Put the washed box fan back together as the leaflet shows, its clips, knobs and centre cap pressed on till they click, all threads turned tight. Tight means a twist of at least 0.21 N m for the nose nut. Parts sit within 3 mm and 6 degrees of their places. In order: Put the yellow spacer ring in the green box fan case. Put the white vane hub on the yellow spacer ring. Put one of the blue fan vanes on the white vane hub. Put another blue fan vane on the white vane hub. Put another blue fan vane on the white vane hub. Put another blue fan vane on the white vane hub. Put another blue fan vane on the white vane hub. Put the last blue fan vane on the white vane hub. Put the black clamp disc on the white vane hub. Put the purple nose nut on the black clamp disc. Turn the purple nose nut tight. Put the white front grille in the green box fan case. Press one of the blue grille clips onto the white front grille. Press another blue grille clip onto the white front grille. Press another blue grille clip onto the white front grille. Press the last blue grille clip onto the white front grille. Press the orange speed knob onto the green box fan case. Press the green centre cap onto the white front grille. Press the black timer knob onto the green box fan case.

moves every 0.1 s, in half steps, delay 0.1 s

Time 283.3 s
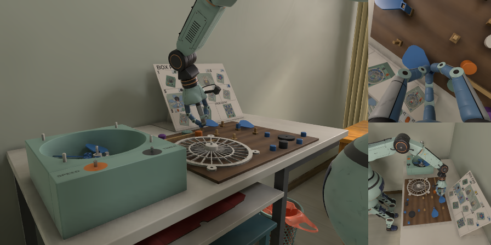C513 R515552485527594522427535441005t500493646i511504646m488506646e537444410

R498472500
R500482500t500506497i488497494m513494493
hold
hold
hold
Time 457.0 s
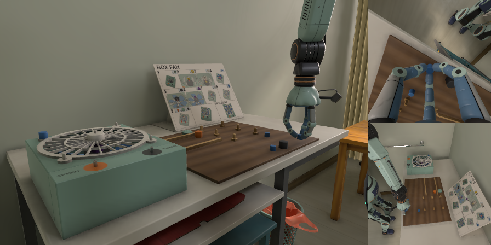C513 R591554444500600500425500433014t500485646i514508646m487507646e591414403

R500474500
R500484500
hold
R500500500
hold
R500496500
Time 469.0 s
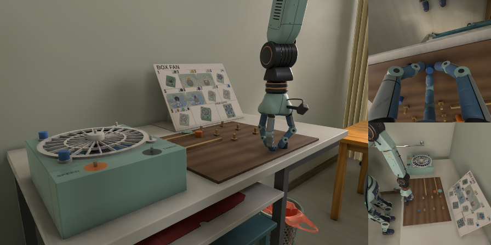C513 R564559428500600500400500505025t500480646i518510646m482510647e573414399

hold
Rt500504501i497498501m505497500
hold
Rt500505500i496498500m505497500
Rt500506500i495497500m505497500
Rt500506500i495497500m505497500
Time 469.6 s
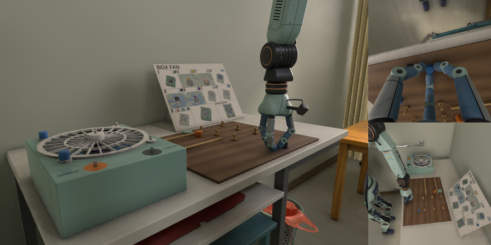C513 R564559428500600500400500505016t500484647i515508647m487508647e573414399

Rt500503498i496498497m504497497
R500500500t500504496i493496495m507496495
R500492500
R500482500i494497497m506497497
R500476500
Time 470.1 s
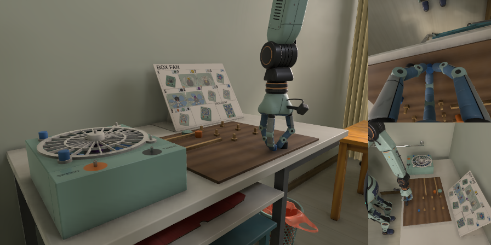C513 R564557428500600500400500505014t500485646i514508646m488507647e574413397

R500474500
R500472500
R500474500
R500484500
R500494500
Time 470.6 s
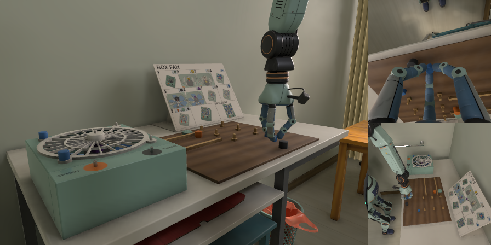C513 R564550428500600500400500506014t500485646i514508646m488507647e575408393

hold
hold
R500480500
R494462497
R476460486
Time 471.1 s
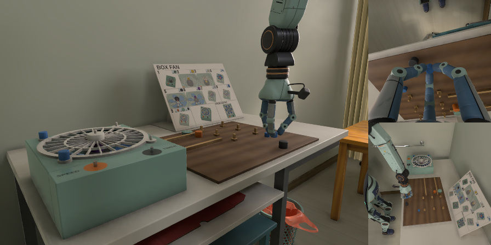C513 R564546428500600500400500505014t500485646i514508646m488507647e576405390

R452466473
R426470461498500502500
R407472450
R400474444
R396474444
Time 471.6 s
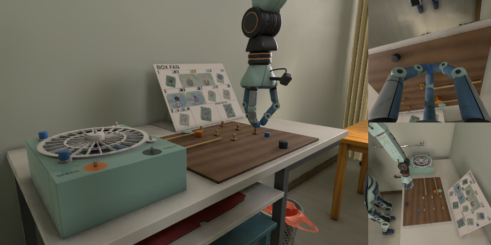C513 R543537416500600500400500505014t500485646i514508646m488507647e569401379

R396474444497500504500
R396474444
R396474444
R398474444
R396474444497500504500
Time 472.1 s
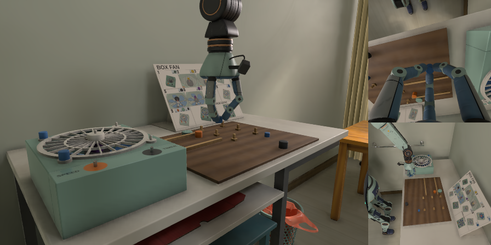C513 R514530400499600499400499505014t500485646i514508646m488507647e560400369

R396476444
R396478444
R398480444t500504499i495496497
R405488449499500504500
R422498458
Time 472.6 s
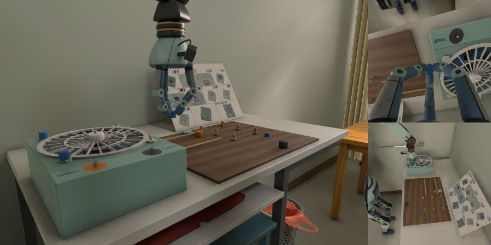C513 R487524385497600498400497505014t500485647i514507646m488507647e549404362

R455518476
R483534491
R498526500498500502500
hold
hold
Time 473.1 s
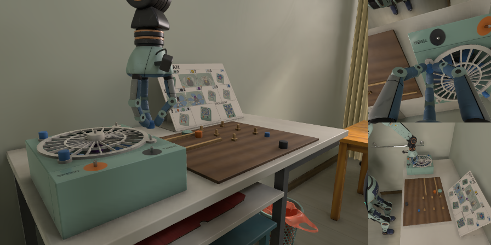C513 R481529382496600497400496505014t500485647i514507646m488507647e544408362

hold
R500512502
R497520504
R498518502
R500512500
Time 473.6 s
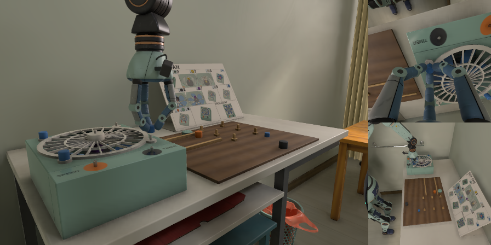C513 R480532382496600497400496505014t500485647i514507646m488507647e542409362

R500512500
R500512500
hold
hold
hold
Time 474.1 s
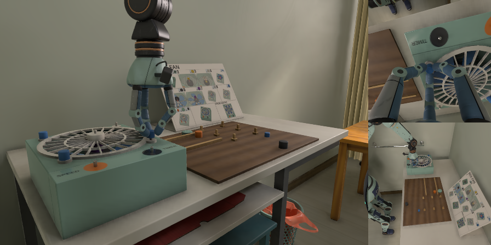C513 R480534382496600497400496505014t500485647i514507646m488507647e541410363

R500506500t500508496i490495495m510495494
R500512500t500512494i485492492m515491491
R500512500t500513494i483491491m516491491
R500512500
R500516500m516491491
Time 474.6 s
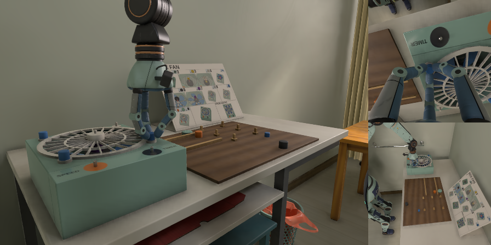C513 R480536382496600497400496505012t500486646i513507646m489507646e540411363

R500518500
hold
hold
R500508500
R500502500
R500498500
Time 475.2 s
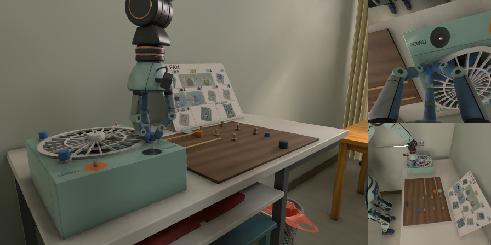C513 R480537382496600497400496506012t500486646i513508646m489506646e540412363

R500494500
hold
hold
R500496498
hold
R500496500
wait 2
Rt500506497i492495496m509496496
Rt500501500i499500500m500500501
Rt500498500i502501500m498501500
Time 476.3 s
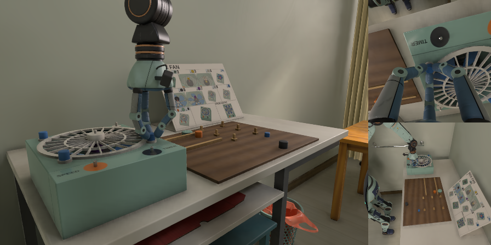C513 R480536382496600497400496505013t500485647i513508647m488507647e541411363

Rt500496499i503502499m497502499
Rt500494499i505503499m494503499
Ri503502500
Rt500498500m497502500
hold
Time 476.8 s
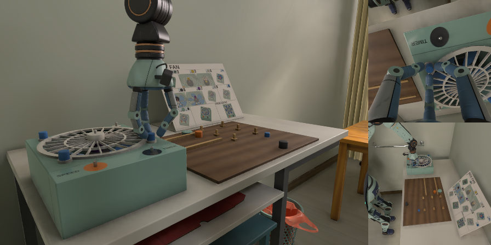C513 R480535382496600497400496505026t500479646i518510646m482510647e541411363

hold
hold
R500498500
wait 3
R500480500
R502460500
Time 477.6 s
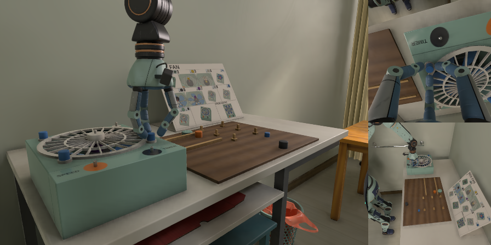C513 R480535382496600497400496505026t500479646i518511647m482510647e542410363

R514456511
R530466525500502498500i499499500m501500500
R554484550t500503499i494497498m505497498
R575502570500504498500t500499500i499500500m501500500
R588512580500506498500t500500501
